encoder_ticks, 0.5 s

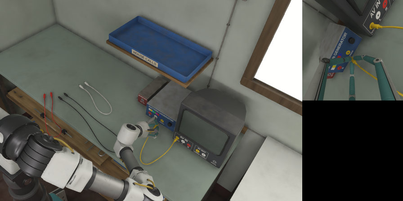R joints 38 56 -78 109 -8 -55 -90, 645 -257 51, 80 -4 -60, -60 3 -80, 9, tips 0 -10 198, 11 4 198, -10 3 198. Torso joints 396. Base. Camera -183 -690 1283, 58 34 -74, 57 -81 8
2481,2684,1158,3293,1953,1424,1026,9,0,-10,198,11,4,198,-10,3,198,396,0,0,2048

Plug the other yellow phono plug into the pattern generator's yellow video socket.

2482,2667,1156,3269,1951,1421,1026,0,0,-8,197,4,3,196,-4,2,196,396,0,0,2048
